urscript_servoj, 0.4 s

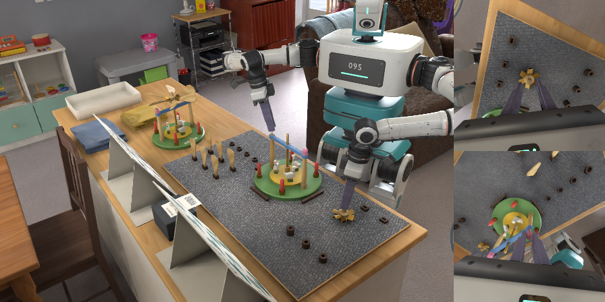R joints 82 56 -67 115 -74 100 -58, 374 -198 212, -12 21 -97, -87 -50 0, 17. L joints 92 42 -101 103 -89 74 165, 465 154 87, 4 -11 -99, 97 25 1, 36. Torso joints 385. Base. Camera 1406 550 889, -62 -59 -52, -66 75 -7
servoj([1.4377, 0.9711, -1.1616, 2.0017, -1.2947, 1.7482, -1.0159]) # right
rq_move(221) # right
servoj([1.6029, 0.7279, -1.7585, 1.7943, -1.5610, 1.2846, 2.8841]) # left
rq_move(183) # left
set_torso([0.385])
set_base([0.000, 0.000, 0.0000])

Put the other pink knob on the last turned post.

servoj([1.4067, 0.9736, -1.1772, 2.0068, -1.3281, 1.7186, -1.0279]) # right
rq_move(255) # right
servoj([1.5765, 0.7105, -1.7887, 1.7704, -1.5785, 1.2446, 2.8885]) # left
set_torso([0.388])
set_base([0.000, 0.000, -0.0001])
